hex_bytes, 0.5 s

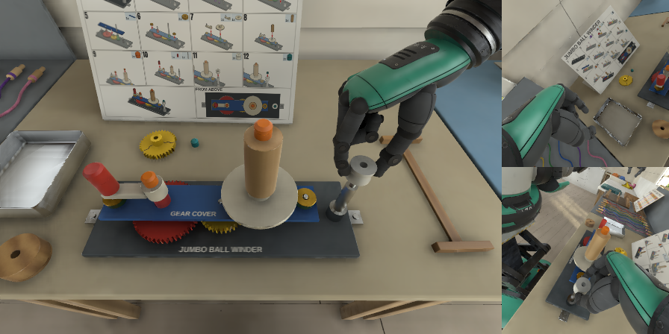R 131 221 172, -3 95 -30, -100 -3 0, 14, tips 15 26 124, 16 65 126, 6 45 64, -10 42 58, -21 41 52. L -443 50 204, 9 99 -4, -44 0 -90, 15, tips 15 -26 124, 15 -68 126, 6 -44 74, -10 -40 66, -21 -39 60. Base. Head 0 34. Camera 355, 0 79 61, 100 0 0

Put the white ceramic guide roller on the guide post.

7C87F18E27E57D57F6FFF800800800800800800800800800800800800800800800800800800800800800D78800800800800800800800800800800800800800800800800800800800800
